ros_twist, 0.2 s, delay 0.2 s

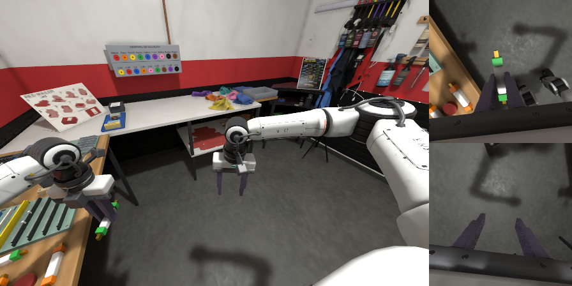R 430 -240 95, 0 0 -100, 48 88 0, 68. L 514 161 95, 0 0 -100, -33 -94 0, 19. Base. Head -26 34. Camera 150 -38 545, 74 -36 -56, -43 -90 0

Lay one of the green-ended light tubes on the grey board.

right_twist: {linear: {x: 0.000, y: 0.000, z: 0.000}, angular: {x: 0.00, y: 0.00, z: 0.00}}
right_gripper: {position: 0.068}
left_twist: {linear: {x: 0.000, y: 0.000, z: 0.000}, angular: {x: 0.00, y: 0.00, z: 0.00}}
left_gripper: {position: 0.009}
cmd_vel: {linear: {x: 0.000, y: 0.000}, angular: {z: 0.20}}
head: {pan: 0.00, tilt: 0.00}
